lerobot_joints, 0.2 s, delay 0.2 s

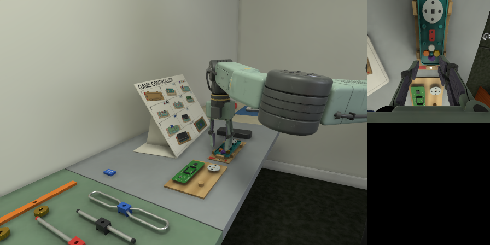R joints -38 95 83 116 83 95 35, 635 -151 56, 0 0 -100, -91 40 0, 45. Torso joints 616. Base. Camera 657 561 342, 14 -95 -28, -99 -13 -4
{"j1.pos": -38.0, "j2.pos": 94.8, "j3.pos": 82.6, "j4.pos": 116.1, "j5.pos": 82.6, "j6.pos": 94.6, "j7.pos": 35.1, "grip.pos": 38, "t1.pos": 615.7, "forward.pos": 0.0, "left.pos": 0.0, "turn_left.pos": 0.0}

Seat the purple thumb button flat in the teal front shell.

{"j1.pos": -38.5, "j2.pos": 94.1, "j3.pos": 84.5, "j4.pos": 114.8, "j5.pos": 84.0, "j6.pos": 93.4, "j7.pos": 30.6, "grip.pos": 38, "t1.pos": 615.7, "forward.pos": 0.1, "left.pos": 0.1, "turn_left.pos": 0.0}
